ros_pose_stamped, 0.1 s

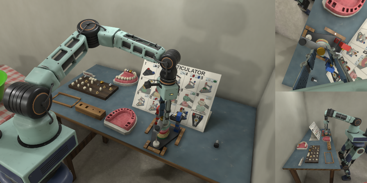R 409 -334 976, 0 1 -100, 74 67 0, 40. Base. Camera -273 -560 1586, 73 39 -56, 47 -88 1
pose: {position: {x: 0.4092, y: -0.3339, z: 0.9761}, orientation: {x: -0.404, y: -0.915, z: -0.002, w: 0.003}}
gripper: {position: 0.0402}
base: {forward: 0.0000, left: 0.0000, turn_left: 0.000}

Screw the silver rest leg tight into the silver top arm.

pose: {position: {x: 0.4087, y: -0.3339, z: 0.9816}, orientation: {x: -0.405, y: -0.914, z: -0.002, w: 0.004}}
